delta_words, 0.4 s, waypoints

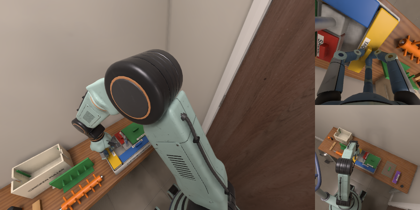R -262 565 279, 1 100 1, -72 2 -69, 6, tips 0 -15 144, 5 7 142, -5 7 141. Base. Head -45 40. Camera 635, 0 65 76, 100 0 0

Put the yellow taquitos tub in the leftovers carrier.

R right 1 near 1 ccw 1 close 6t500503499i498498499m502498498 B500500500
